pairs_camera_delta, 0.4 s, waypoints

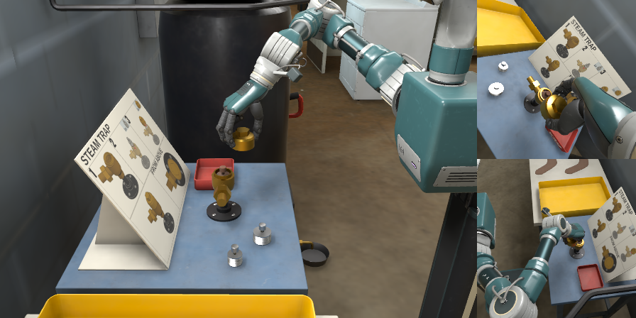R 10 -50 1028, 1 89 46, -91 20 -36, 49, tips 15 15 124, 25 78 125, 6 79 125, -10 43 56, -22 42 51. Base. Camera 619, -1 -89 -46

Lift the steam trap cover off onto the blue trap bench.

position x=+48 y=+45 z=+60 rotation rx=+0.1 ry=+4.7 rz=+2.1 grip=-14 thumb thumb_x=+3 thumb_y=+42 thumb_z=-14 index index_x=-3 index_y=-23 index_z=-5 middle middle_x=+0 middle_y=-23 middle_z=-7 ring ring_x=+0 ring_y=+0 ring_z=+0 little little_x=+1 little_y=-1 little_z=+1 | base forward=+0 left=+0 turn_left=+0.0
